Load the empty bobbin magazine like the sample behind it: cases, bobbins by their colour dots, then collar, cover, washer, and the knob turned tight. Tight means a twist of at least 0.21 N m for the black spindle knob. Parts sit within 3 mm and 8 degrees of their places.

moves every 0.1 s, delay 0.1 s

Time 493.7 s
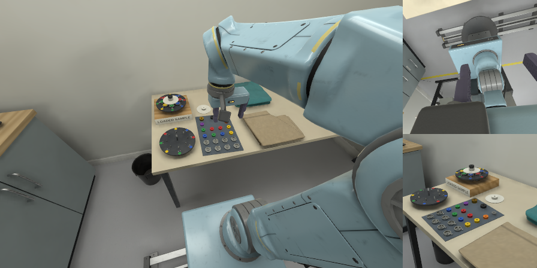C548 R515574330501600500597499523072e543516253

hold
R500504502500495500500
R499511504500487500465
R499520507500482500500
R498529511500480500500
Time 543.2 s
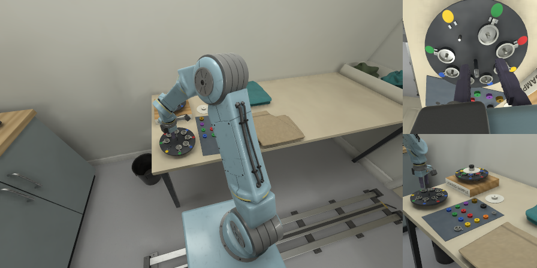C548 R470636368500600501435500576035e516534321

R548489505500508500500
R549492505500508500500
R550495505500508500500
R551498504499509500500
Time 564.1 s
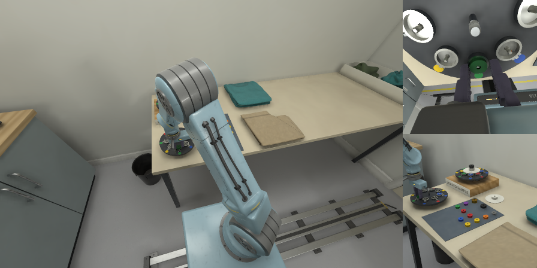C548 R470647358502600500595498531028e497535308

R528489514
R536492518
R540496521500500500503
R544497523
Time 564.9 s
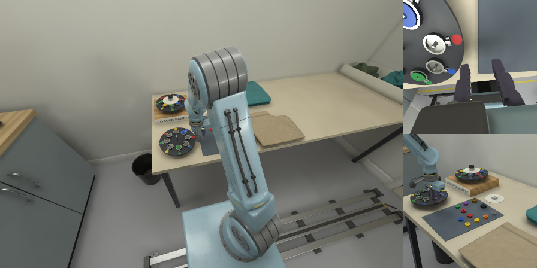C548 R502643374501600500595499531031e514533318

R545506523
R543509522
R540511521
R534513518
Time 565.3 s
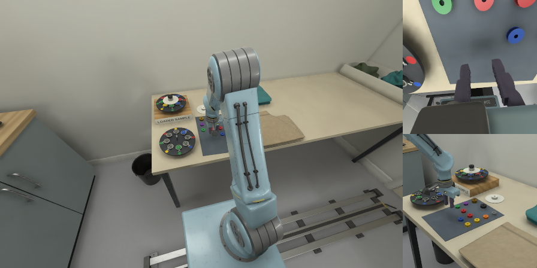C548 R521646384500600500595500531031e523537327

R527515514
R516515508
R509513505
R503508502
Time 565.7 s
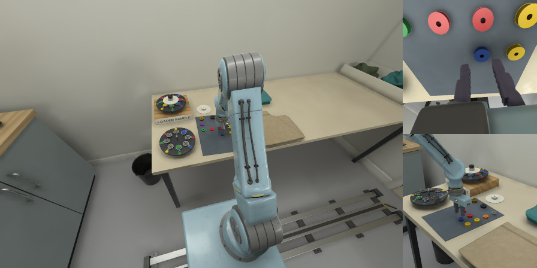C548 R531652389500600500595500531031e527541333

hold
hold
hold
R500503500
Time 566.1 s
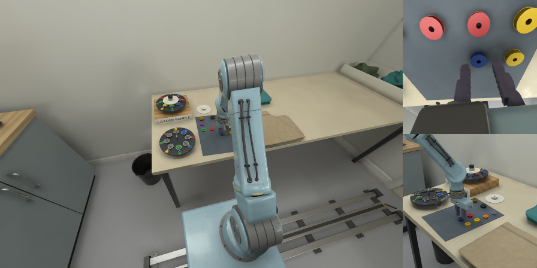C548 R531654389500600500595500531031e527541333

R500507500
R500509500
R500507500
R500504500
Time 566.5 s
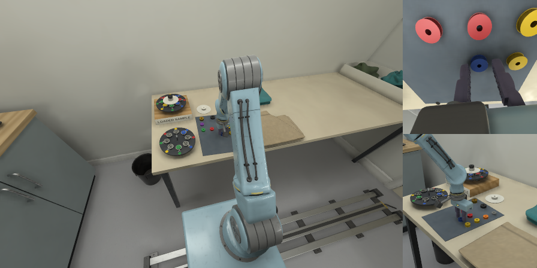C548 R531657389500600500595500531031e527543335

hold
hold
R500500500500500500469
hold
hold
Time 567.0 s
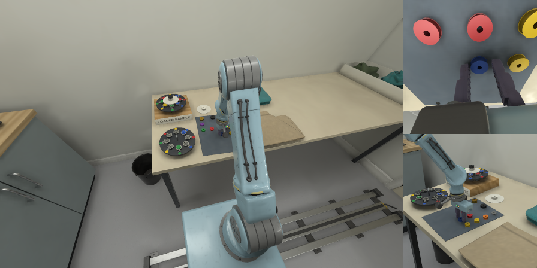C548 R531657389500600500595500531026e527543335

hold
hold
hold
R500499500
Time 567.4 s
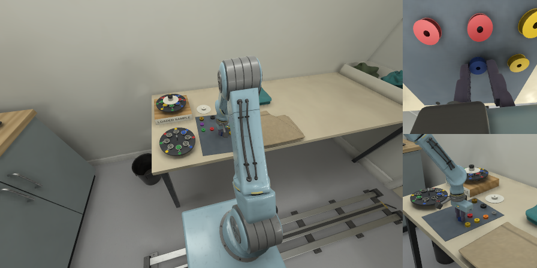C548 R531657389500600500595500531023e527543335

R500493500
R498486499
R491481495
R482479491
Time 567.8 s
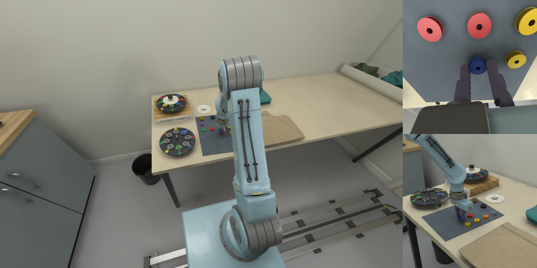C548 R530653389500600500595500531023e526540332

R471481486e483488479
R462485482e479489478
R456488479e479490479
R456491479e480492480
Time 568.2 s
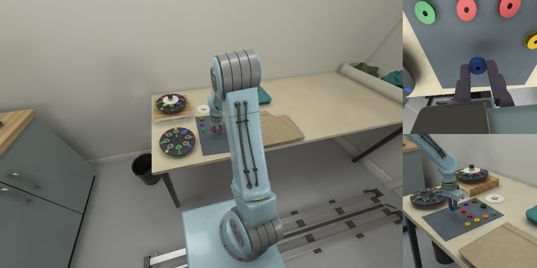C548 R517645382501600500595499531023e519535323

R455494478e480494482
R454496478499500501500e480496483
R455497479
R458499480
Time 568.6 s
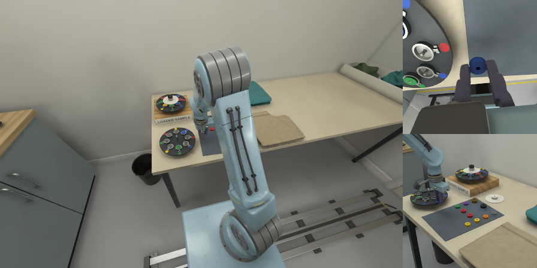C548 R497643373500600500595500531023e510533315

R463500482
R469501485
R478502490
R486502493
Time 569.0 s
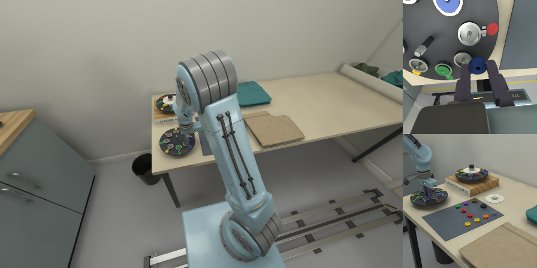C548 R482643366500600500595500531023e504533311

R492502497
R497501499
hold
hold
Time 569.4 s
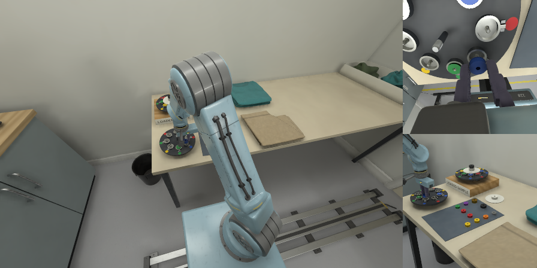C548 R479643364500600500595500531023e502534311

R500503500501500499500
R500507500502500498500
R500508500501500498500
R500507500
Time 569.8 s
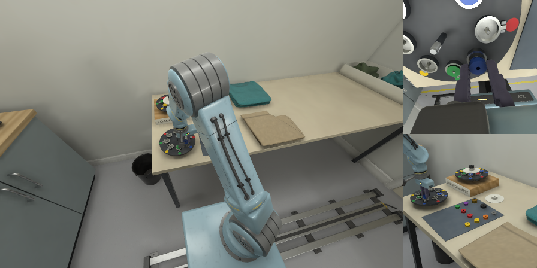C548 R479646364502600501595498531023e501535311

R500505500
R500505500
hold
hold
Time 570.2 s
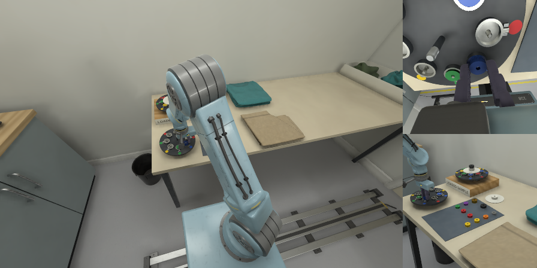C548 R479647364502600501595498531023e500535312

hold
R500502500
R500503500500500500510
R500502500500500500505
hold
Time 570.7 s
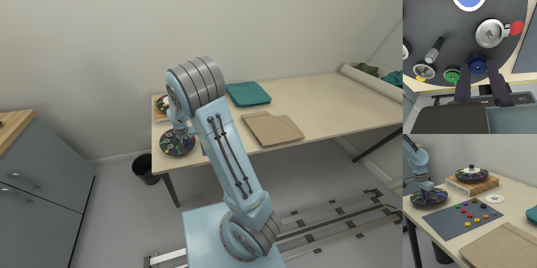C548 R479648364502600501595498531028e500536312

hold
R501499500
R502495501
R506491503
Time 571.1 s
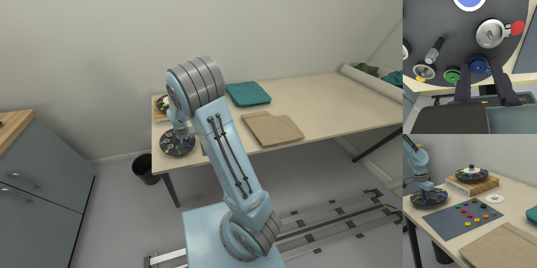C548 R479648364502600501595498531028e500535312

R518490507
R531492512
R537494515
R542497518
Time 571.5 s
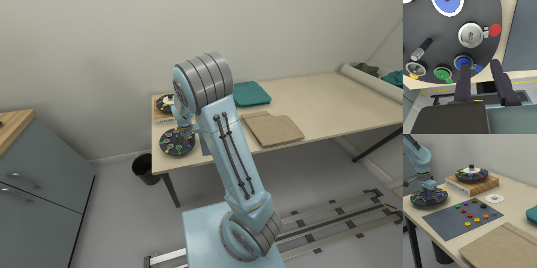C548 R487644368502600501595498531028e506533313

R547498519
R548500520
R547501519500500501500
R548502520
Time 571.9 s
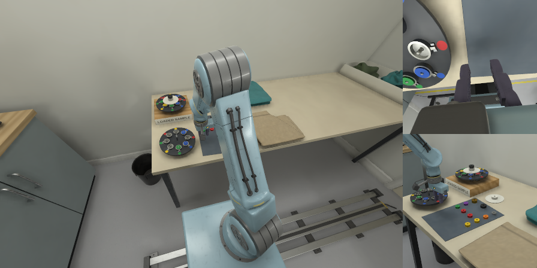C548 R508644376502600501595498531028e517533320

R547503519
R545505519
R545507519
R543509518500500500500
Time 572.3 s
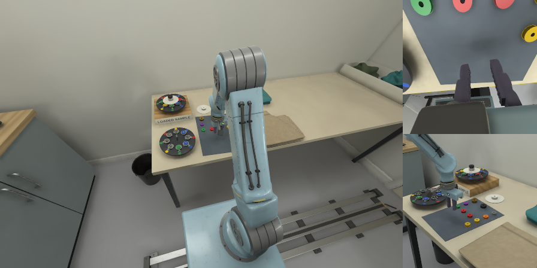C548 R528645385501600501595499531028e527536327

R537511515
R529512512
R519513508500500500500
R510512505
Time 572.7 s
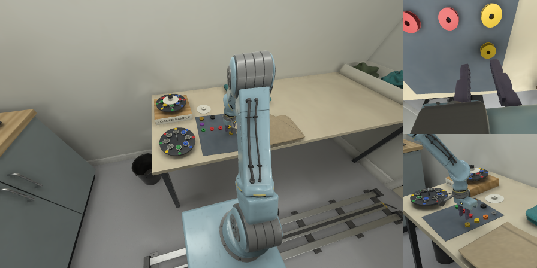C548 R543650391500600500595499531028e534541334

R504507502
hold
hold
hold
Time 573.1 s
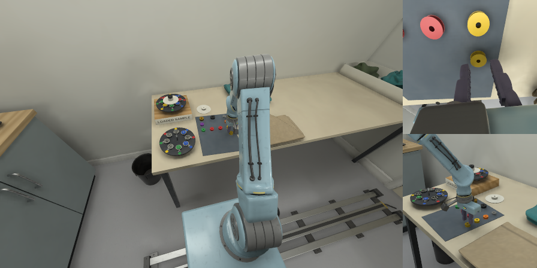C548 R545653391500600500595500531028e535542335

R500504500
R500509499
R500510499
R500507500
R500504500
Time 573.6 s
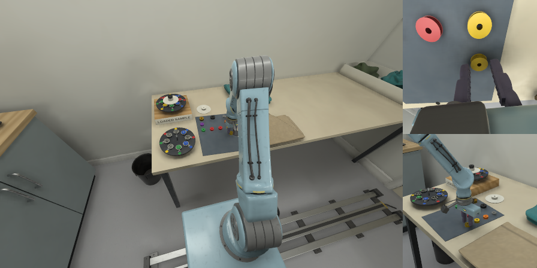C548 R545656391500600500595500531028e535543337

hold
hold
R500500500500500500472
hold
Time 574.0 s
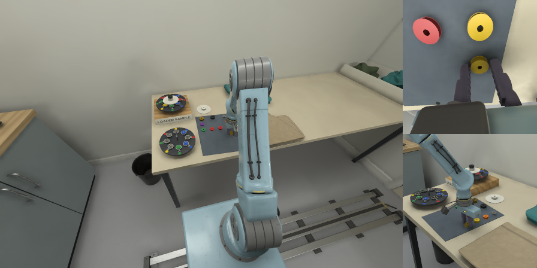C548 R545657391500600500595500531028e535544337

hold
hold
hold
hold
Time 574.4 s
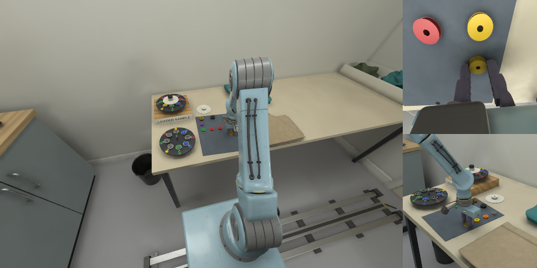C548 R545657391500600500595500531023e535544337

R500499500
R499492500
R497485499e495492491
R486480495500499500500e489488485
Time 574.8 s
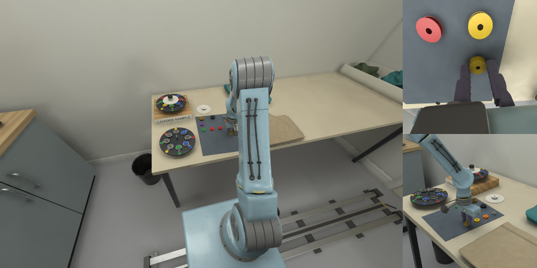C548 R544654391500600500595500531023e534542335

R473479490e485486481
R461481485500499500500e480485479
R454485482500498501500e477487479
R450489481e477490480
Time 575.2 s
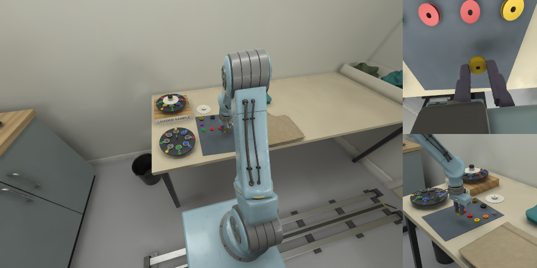C548 R529646385500600501594500533023e526536327

R448491481
R449494481500499500500
R449495481500498500500
R447496480499498500500
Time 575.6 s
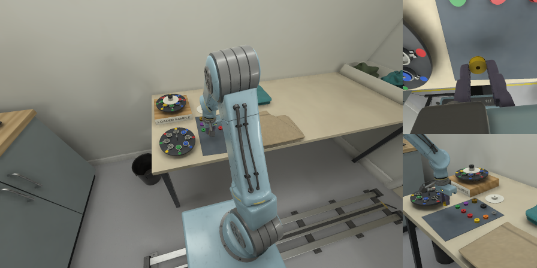C548 R506643377500600501594500535023e516533319

R448497480
R447498481500499500500
R447498481500498500500
R449500481
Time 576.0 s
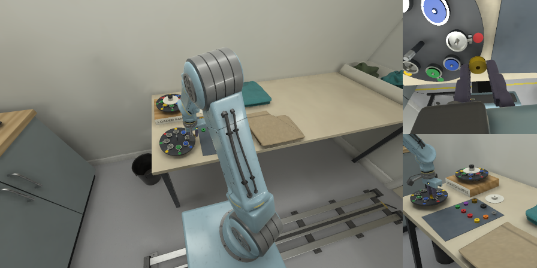C548 R483641368500600500593499537023e506533313

R451501482500499501500
R455502483
R461502486500499500500
R472503490500498500500
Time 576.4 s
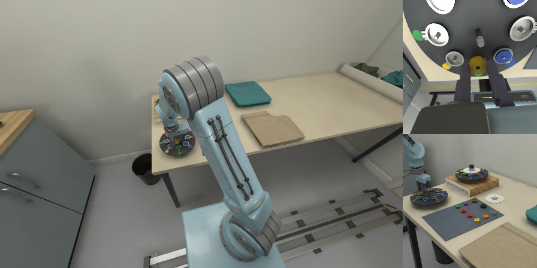C548 R464642361500600500593500538023e497535309

R482504493
R491503497
R497501499
hold
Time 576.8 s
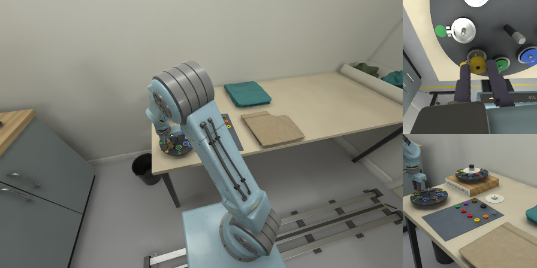C548 R459643359500600500592500539023e494537308

hold
R500503500500500499500
R500506500
R500508500501500499500
R501507499
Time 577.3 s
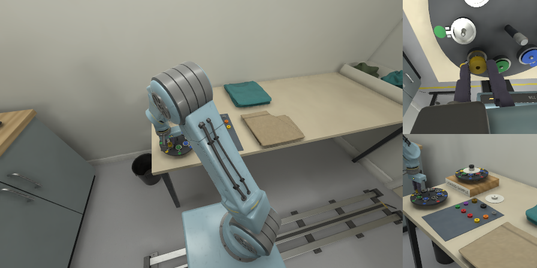C548 R459645359501600500592499539023e493538309

R500506499
R500504500
R500503500
hold
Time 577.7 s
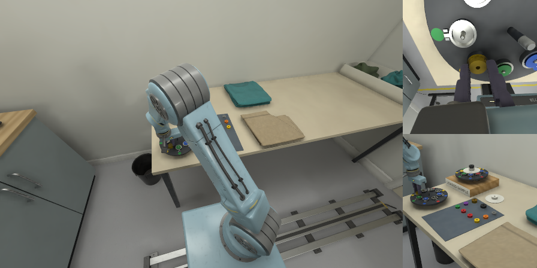C548 R459647359501600501592498539023e492539309

hold
hold
R500501500
R500502500500500500510
R500502500500500500505
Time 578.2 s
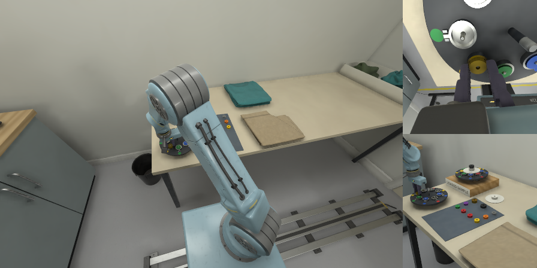C548 R459648359501600501592498539025e492539309

hold
hold
R500499500
R500493500
